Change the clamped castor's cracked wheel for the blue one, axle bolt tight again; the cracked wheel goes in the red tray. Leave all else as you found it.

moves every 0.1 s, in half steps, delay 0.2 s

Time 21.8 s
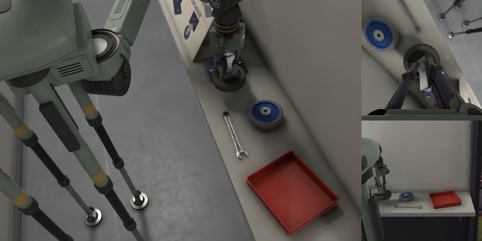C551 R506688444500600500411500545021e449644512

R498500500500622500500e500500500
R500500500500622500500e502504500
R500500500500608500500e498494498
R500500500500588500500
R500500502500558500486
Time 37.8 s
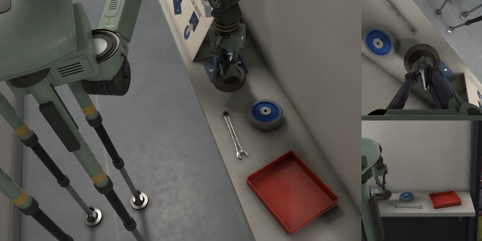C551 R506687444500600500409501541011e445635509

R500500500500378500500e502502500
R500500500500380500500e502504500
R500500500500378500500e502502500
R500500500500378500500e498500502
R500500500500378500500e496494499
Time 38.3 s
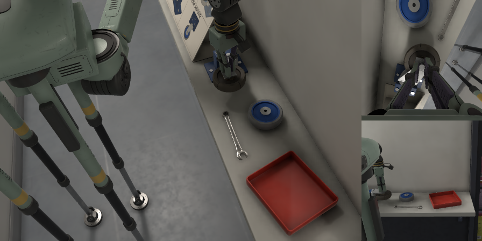C551 R506687444500600500415500447011e445635509

R500500500500380500500e500500500
R500500500500380500500e498496500
R500500500500378500500e498496500
R500500500500380500500e500502502
R500500500500378500500e504508503
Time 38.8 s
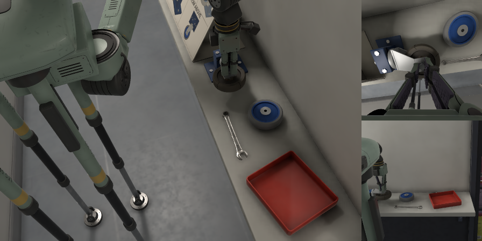C551 R506687444500600500518500402011e445634509

R500500500500378498500e498498500
R500500500500380498500e498498500
R500500500500378500500e494490497
R500500502500390500500e500500500
R500500502500412500500e496496499
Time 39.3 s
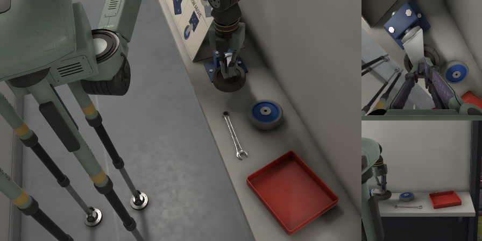C551 R506687444500600500591500460011e445634509

R500500502500442500500
R500500502500472500500
hold
hold
R500500502502500500510
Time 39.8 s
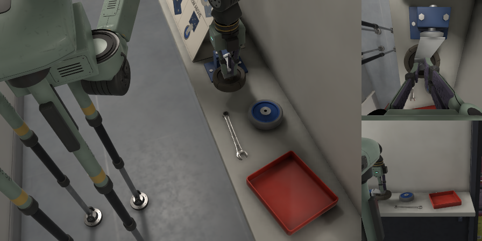C551 R506687444500600500597500526011e444632509

hold
hold
hold
R500500500500506500500
R500500500500526500500
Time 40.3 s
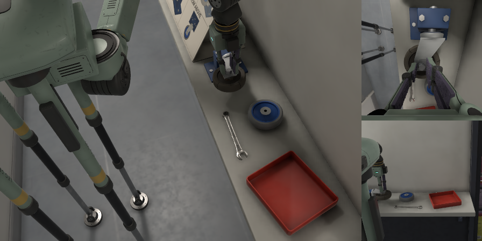C551 R506687444500600501597500526021e444632508

R500500500500550500500
R500500500500582500500e522548513
R500500500500606500500
R502502500500620500500e521546509
R500500500500622502500e512524504
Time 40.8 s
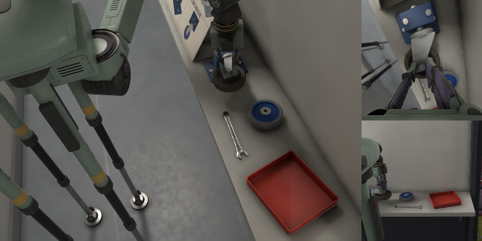C551 R506687444500600501598500482021e446637510

R500500498500620500500e502504500
R500500500500622500500e504506501
R500500500500618500500e500500500
R502500500500622500500e502504500
R502500500500622500500e500500500
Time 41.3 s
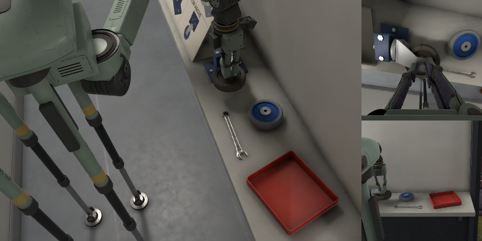C551 R506687444500600500531500405021e449643511

R500500500500622500500e496492499
R500500500500622500500e500500500
R500500500500620500500e500500500
R500500498500622500500e502504500
R500500500500620500500e502504500
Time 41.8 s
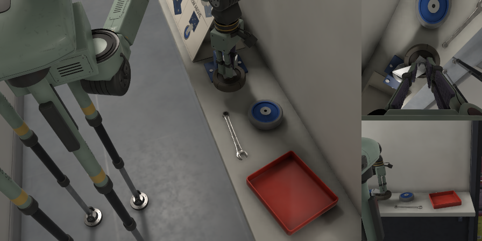C551 R506687444500600500438500421021e449643511

R500500500500622500500e500500500
R500500500500622500500e498496500
R498500498500620500500e500496498
R498500500500622500500e498498500
R500500500500620500500e504506501
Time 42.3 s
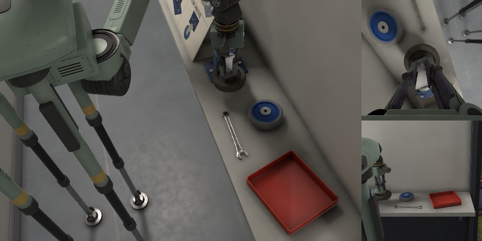C551 R506687444500600500402500518021e449643511

R500500500500620500500e502502500
R500500500500622500500e500496498
R500500500500616500500e498494498
R500500500500602500500
R500500500500578500485e506508501
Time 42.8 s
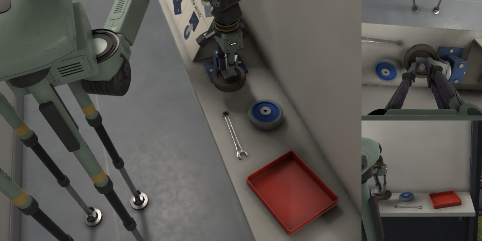C551 R506687443500600500480500598021e449644511

R500500500500542500500
hold
R500500500500502500500
hold
hold
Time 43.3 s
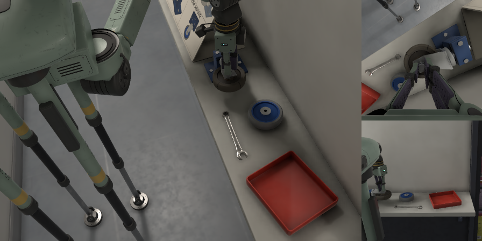C551 R506687444500600500526500597013e450645512

hold
hold
R500500500500496500500
R500500500500476500500
R500500500500452500500e487470494
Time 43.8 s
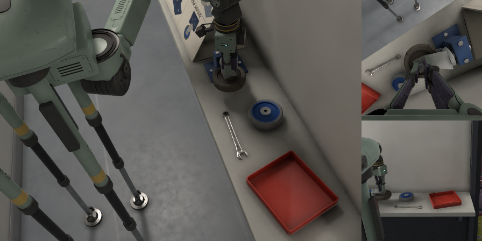C551 R506687443500600500526500596011e450645511

R500500500500420500500
R500500500500396500500
R500500500500388500500e483462490
R500500500500386500500e493484495
R500500500500384500500e500500500
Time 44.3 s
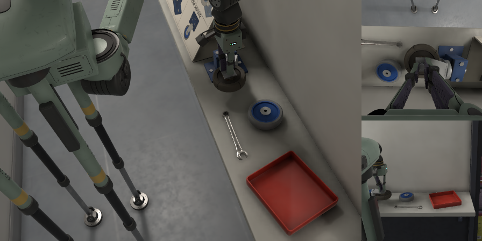C551 R506687443500600499464500593011e446637510

R500500500500386500500e502504500
R500500500500384500500e498496498
R500500500500384500500e500500500
R500500500500384500500e498496500
R500500500500382500500e500498500
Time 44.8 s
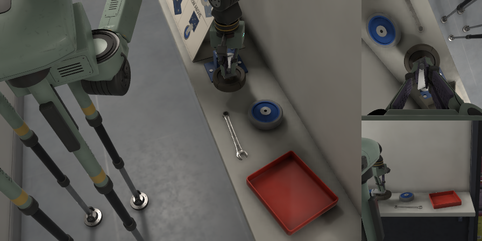C551 R506687444500600500401500517011e445635509

R500500500500386500500e500500500
R500500500500386500500e502502500
R500500500500382500500e502502500
R500500500500384500500e502504500
R500500500500386500500e498494498
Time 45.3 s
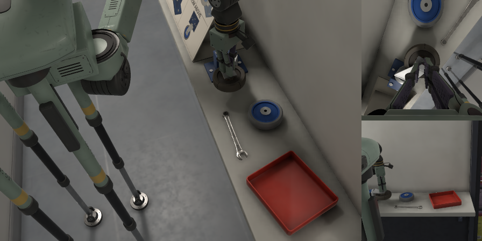C551 R506687444500600500436500423011e445634509

R500500500500382500500e500498500
R500500500500382500500e498494498
R500500500500382500500e500500500
R500500500500382500500e504508503
R500500500500386500500e502502500
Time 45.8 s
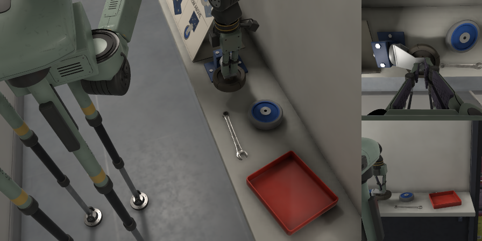C551 R506687444500600500533500406011e445634509

R500500500500404500500e504506501
R500500500500428500500e500502500
R500498500500458500500
hold
R500498500
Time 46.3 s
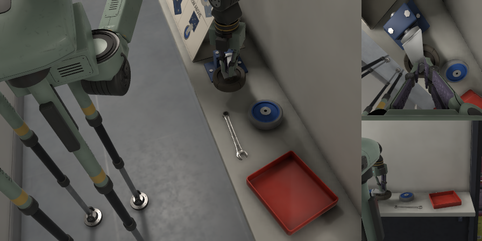C551 R506687444500600500590500457011e445635509

R500498500
hold
hold
R500490500
R500476500
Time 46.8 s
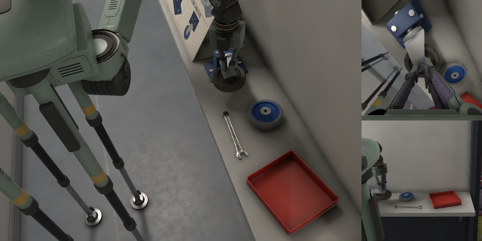C551 R506686444500600500593500464011e445634509

R500462500
R500452500
R500446500
R503446496500506500500
R514466484500534500500e536502491
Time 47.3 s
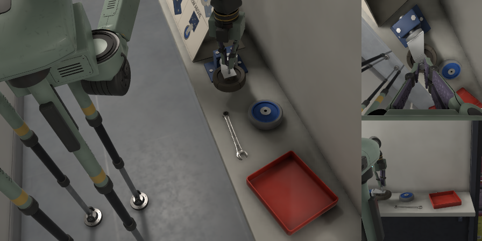C551 R506678444500600500593500464011e444631508

R527488467500564500500e564524490
R534500460502580500500e577532486
R531502462502582500500
R529500464500582500500
R531502464498582500500
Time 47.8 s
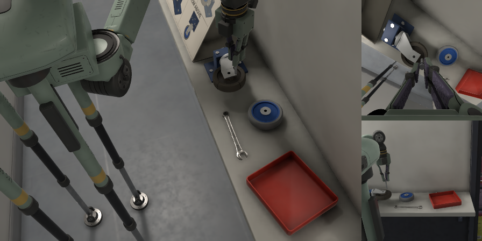C551 R512672437500600501568501427011e454633505

R534508460500582500500e548504474
R538516455500584498500e548502470
R544530445500584498500
R548546440498580500500e564526462
R543548447500568500500e547508464
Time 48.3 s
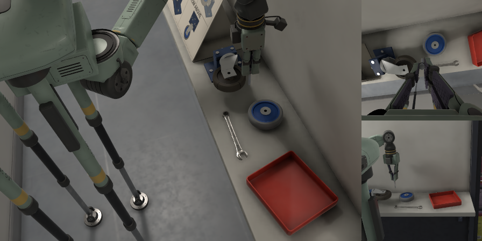C551 R520674427500600501500501400011e469637499

R534536460500550498500e532504474
R519518478498528498500
R507506493
hold
hold
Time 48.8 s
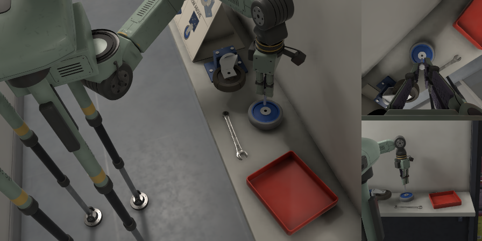C551 R529683416500600500456500410011e481640491

hold
R500504500
R502510500
R502512498
R502512498500502500500
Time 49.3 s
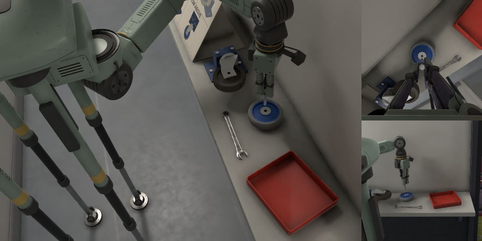C551 R529683416500600500456500410011e481641491

R502510498
R502510498
R502510498
R500510500
R500510500
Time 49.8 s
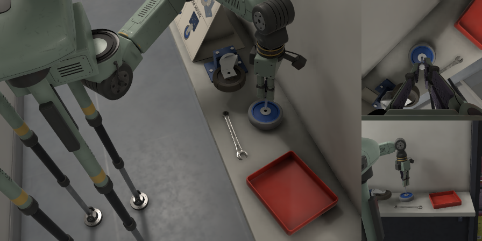C551 R530686416500600500456500410011e482642491

R500510500
R500512500
R500512500
R500512500
R500510500
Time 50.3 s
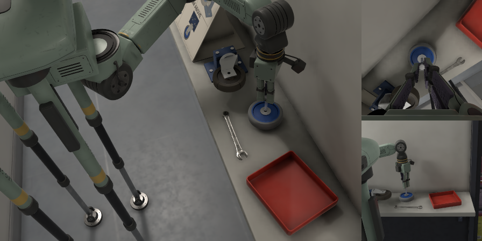C551 R530689416500600500456500410011e482643491

R500510500
R500510500
R500512500
R500512500
R500512502
